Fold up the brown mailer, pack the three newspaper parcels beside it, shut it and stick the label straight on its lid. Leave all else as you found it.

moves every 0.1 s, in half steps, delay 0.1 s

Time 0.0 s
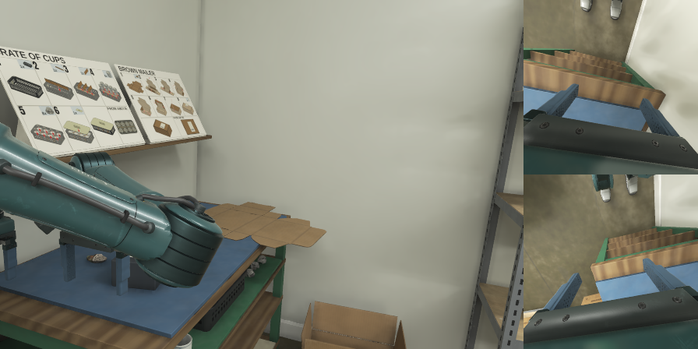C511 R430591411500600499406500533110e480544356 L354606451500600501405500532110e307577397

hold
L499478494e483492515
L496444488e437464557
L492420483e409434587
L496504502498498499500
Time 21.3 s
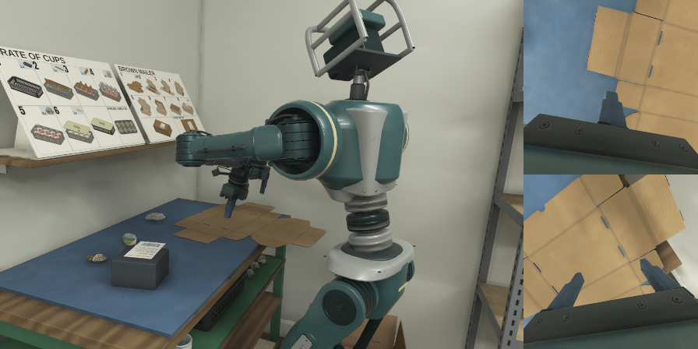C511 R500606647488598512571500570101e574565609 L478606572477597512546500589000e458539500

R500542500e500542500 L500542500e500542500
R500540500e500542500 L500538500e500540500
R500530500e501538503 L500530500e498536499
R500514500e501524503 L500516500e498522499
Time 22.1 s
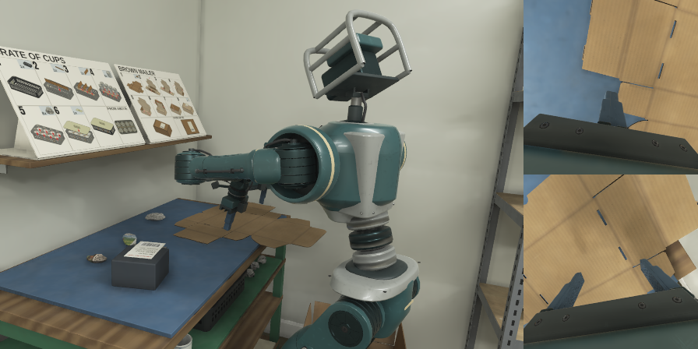C511 R500615647488598512571500570101e574574610 L478615572477597512546500589000e458548500

R497524501 L502522501
R497546501 L501540503
R497556501 L500548504
R496548502 L500542504
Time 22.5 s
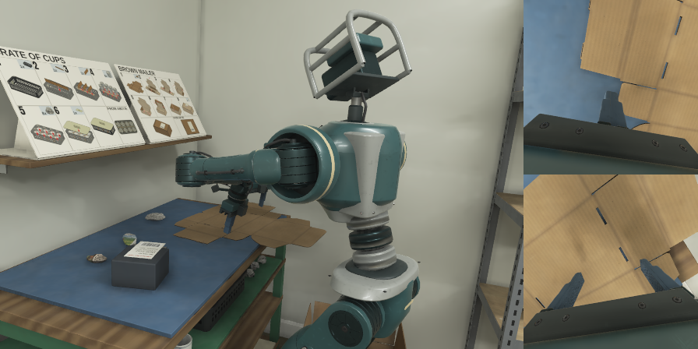C511 R500621647488599512571500570101e573576608 L478621573477597512546500589000e459552500

R497538501 L501534503
R498526499 L500526500
R500514500 L500516500
R500512500
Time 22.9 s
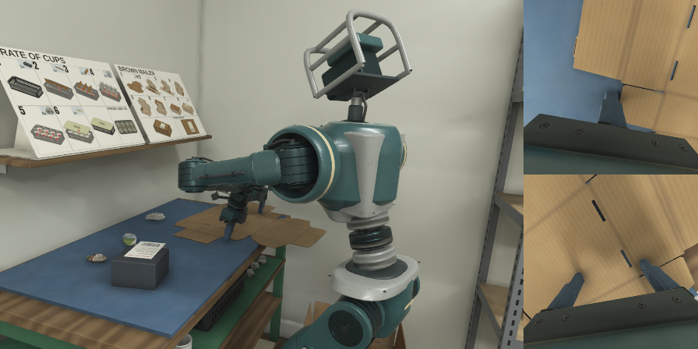C511 R499627647488598513571500570101e573577607 L478626573477596512546500589000e460554501

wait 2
R500516500 L500512500
R500520500 L502506504
R500522500 L505506510
L508506517
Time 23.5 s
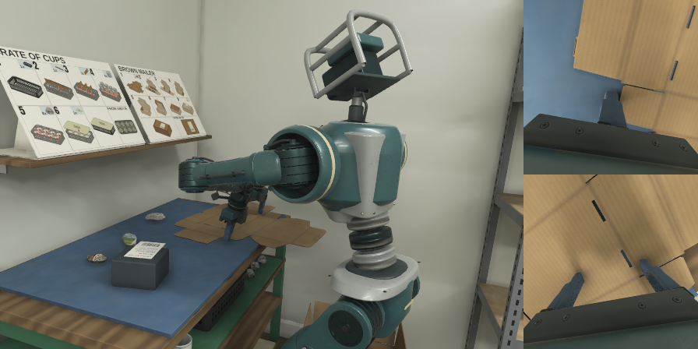C511 R499627647488598513571500570101e573577607 L478626573477597512546500589000e460554501

L508506514500500500500
hold
hold
L502496508
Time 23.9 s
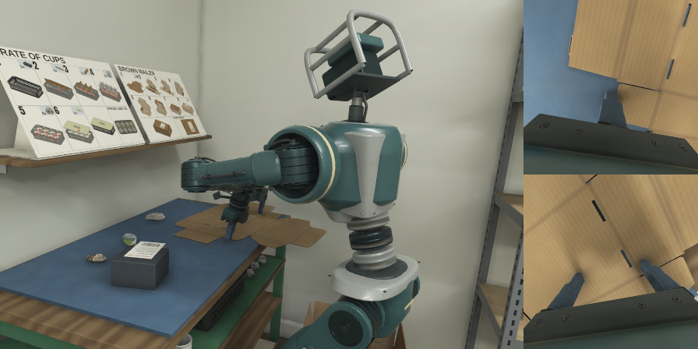C511 R499627647488598513571500570101e573577607 L479626575476596512546500589000e461554503

L502486511
L505472515
L509464520
L512458526
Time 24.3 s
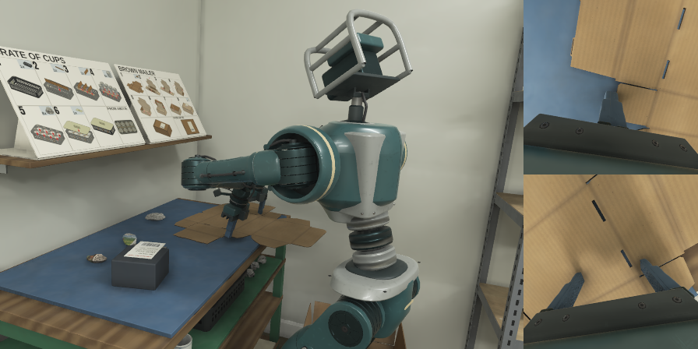C511 R499627647488598513571499570101e573577608 L479621576476597511545501589000e461552504

L512460526
L498484499
L483514470
L482542469
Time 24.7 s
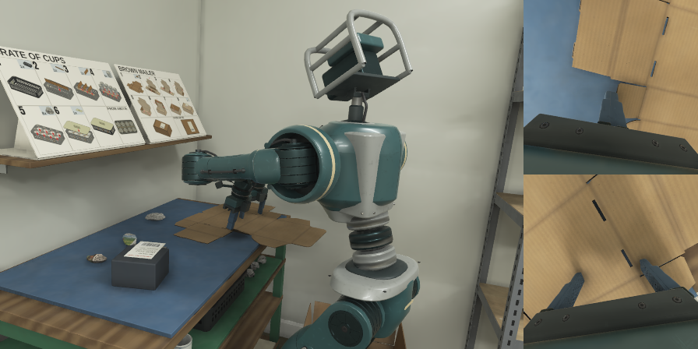C511 R499627648488598513571500570101e573577608 L479618575476596512546500589000e460550503

L490556486
L501542506
L506518516
L509504520
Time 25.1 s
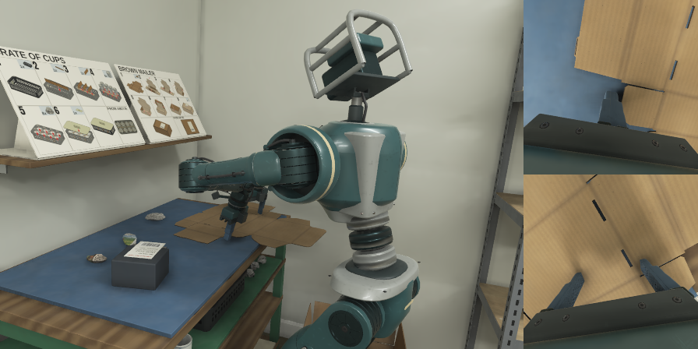C511 R499627648488598513571500570101e573577608 L479625574477597512546500589000e460554501

L507500519
L507480519
L510456525
L515446533
